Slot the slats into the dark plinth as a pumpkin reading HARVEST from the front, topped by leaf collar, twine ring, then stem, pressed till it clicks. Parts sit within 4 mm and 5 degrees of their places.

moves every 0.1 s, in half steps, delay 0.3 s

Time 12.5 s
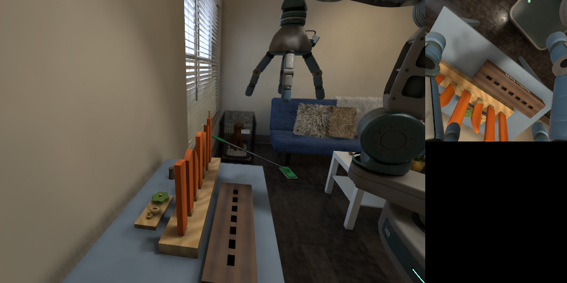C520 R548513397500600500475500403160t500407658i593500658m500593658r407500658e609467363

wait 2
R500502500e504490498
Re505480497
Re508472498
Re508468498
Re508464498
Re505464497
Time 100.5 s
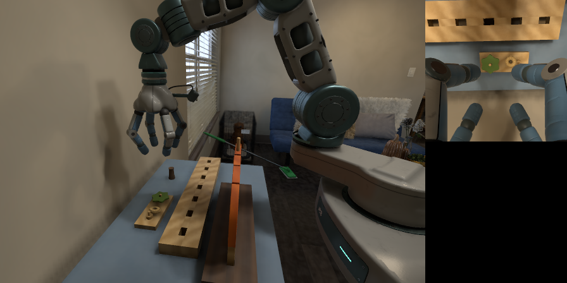C520 R463553385501600499419500442062t500460657i540500658m500541658r459500658e529463376

R496602502
R499584498
R501560497
R502530499
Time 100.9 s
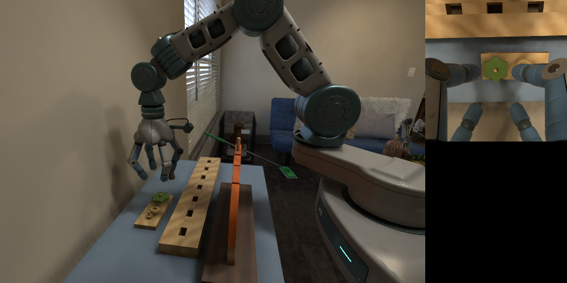C520 R460575387501600500419500442062t500460657i540500658m500541658r459500658e520471379

R502510499
hold
hold
hold
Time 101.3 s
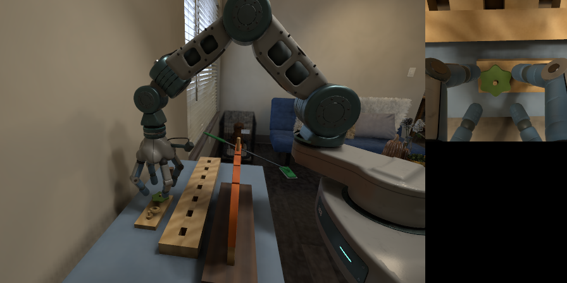C520 R461583387500600500419500442062t500460657i540500658m500541658r459500658e517474379

R500514500
R500526500
R500534500
R500532500t500506500i494500500m500494500r507500500
R501526502500498500500t500503500i496500499m500496499r505500499
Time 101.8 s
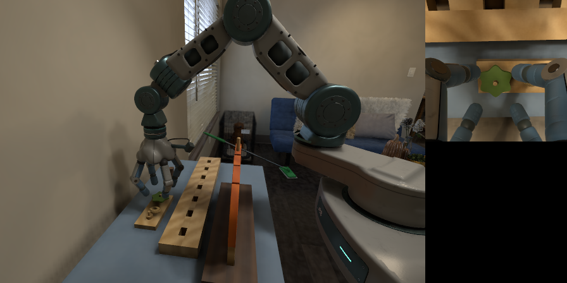C520 R461586387500600500419500442062t500460657i540500658m500541658r459500658e516475379

R501516502t500510497i483500495m500483495r517500495
R500508500t500505500i495500500m500495500r506500500
Rm500497501
Rt500504499i493500498m500493498r508500497
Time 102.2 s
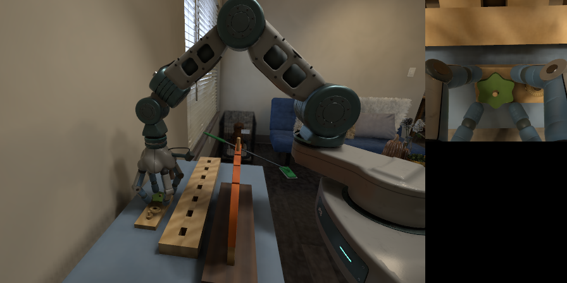C520 R461591387500600500419500441054t500463657i537500657m500537657r464500658e514478380

Rt500513494i477500490m500477490r523500489
Rt500522489i464500480m500465480r536500480
Rt500522489i464500480m500465480r535500480
Rt500521490
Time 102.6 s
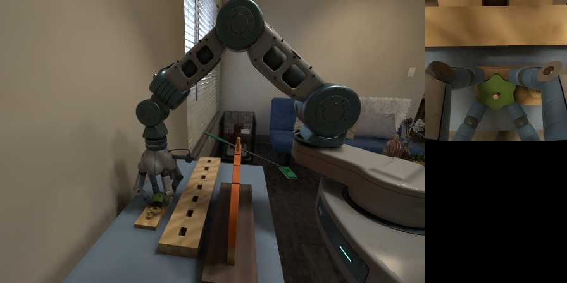C520 R461591387500600500419500441046t500467657i533500657m500533657r468500657e513478380

R500488500m500466481
R500468500
R500440500
R500414500
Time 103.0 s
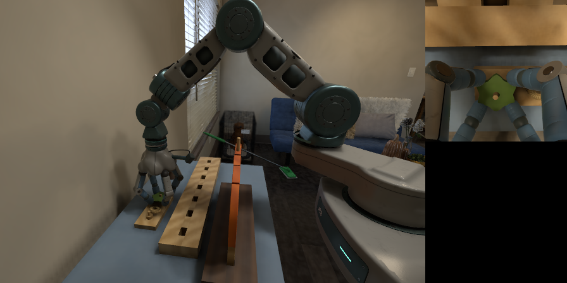C520 R461591387500600500419500441044t500469656i532500656m500531656r469500656e514477380

R509398496
R523396489
R543404479
R560416469
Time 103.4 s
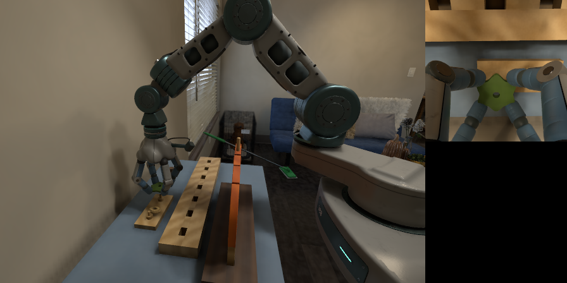C520 R461577387500600500419500441044t500469656i532500656m500531656r469500656e521469378

R574426460e589460491
R579430457
R580432459
R579434457499498498500
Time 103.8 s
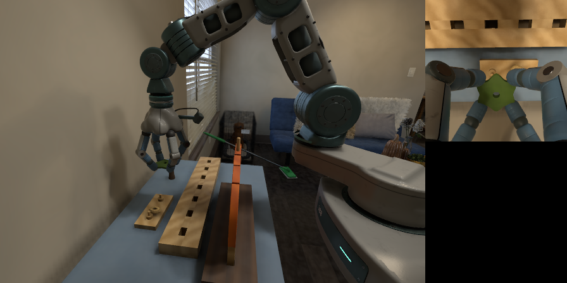C520 R470558382499600500419499441044t500469656i532500656m500531656r469500656e538460376

R579432457
R582432458
R579432457
R579432457
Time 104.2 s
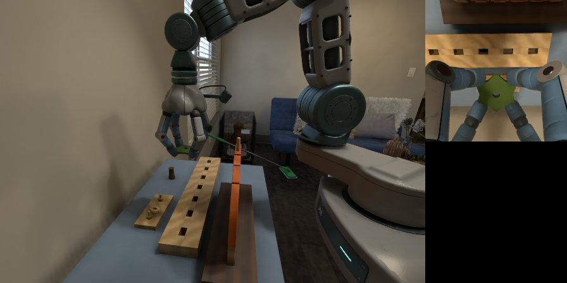C520 R487543373499600500420499441044t500469656i532500656m500531656r469500656e558454374

R579442457
R579458457498498496500
R563486465
R533520482
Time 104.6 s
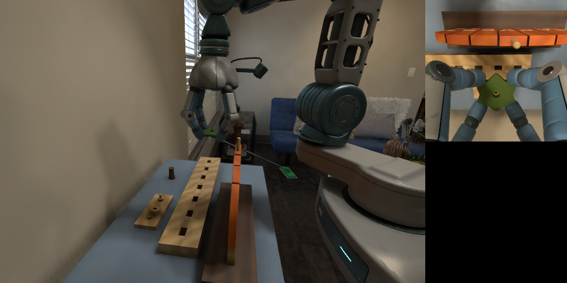C520 R503529364498600500419499441044t500469656i532500656m500531656r469500656e577454376

R510534493
R502522499
hold
Rt500520491i465501480m501465480r534501481
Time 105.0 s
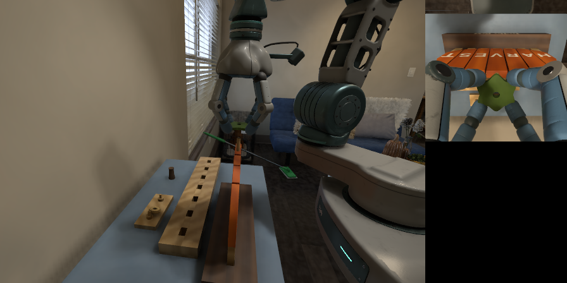C520 R514529358499600500420499440044t500469656i532500656m500531656r469500656e583455379

Ri465501480m501465480r534501481
Ri465501480m501465480r534501481
R497504499i465501480m501465480r534501481
R497508499i465501480m501465480r534501481
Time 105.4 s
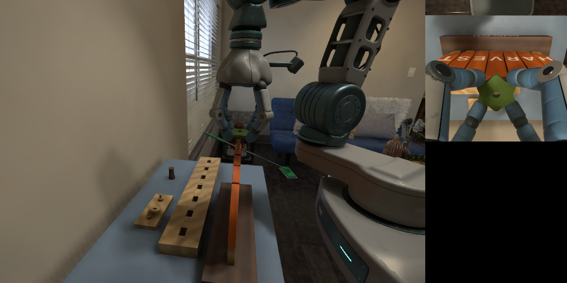C520 R514530359500600500420500440044t500469656i532500656m500531656r469500656e583455379

R497510499i465501480m501465480r534501481
R500510500i465501480m501465480r534501481
R500510500i465501480m501465480r534502481
R500512500i465502480m501465480r534502481
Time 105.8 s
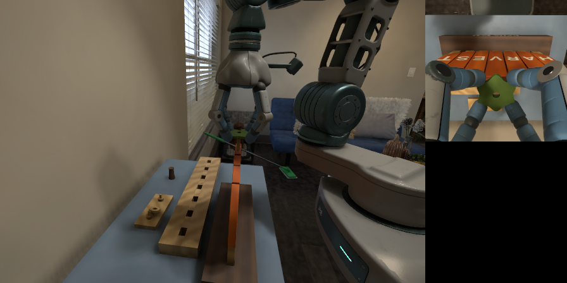C520 R514531358500600500420500440044t500469656i532500656m500531656r469500656e582455378

R500512500i465502480m501465480r534502481
R500510500i465502480m501465480r534502481
R500510500i465502480m501465480r534502481
R500512500i465502480m501465480r534502481
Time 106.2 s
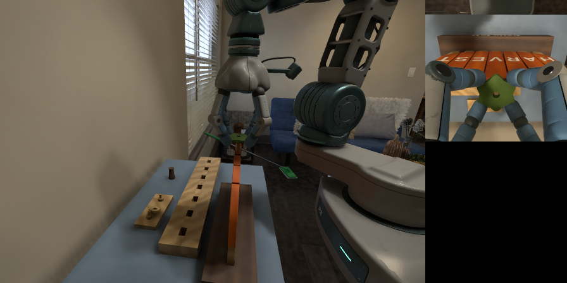C520 R514534358500600500420500440044t500469656i532500656m500531656r469500656e582455378

R500512500i465502480m501465480r534502481
R500510500i465502480m501465480r534502481
R500510500i465502480m501465480r534502481
R500510500i465502480m501465480r534502481
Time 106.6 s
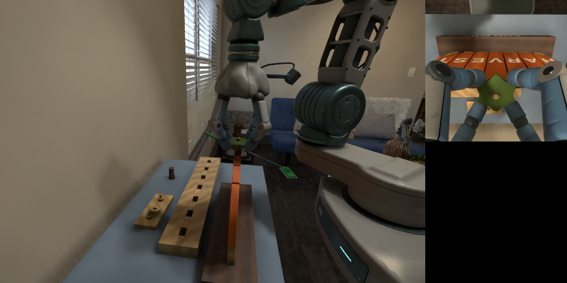C520 R514536358500600500420500440044t500469656i532500656m500531656r469500656e581455378

R500510500i465502480m501465480r534502481
R500510500t500515494i472502486m501473486r527502487
R500508500t500505498i490501496m500490496r510501496
Rt500499500i501500500m500501500r499500500
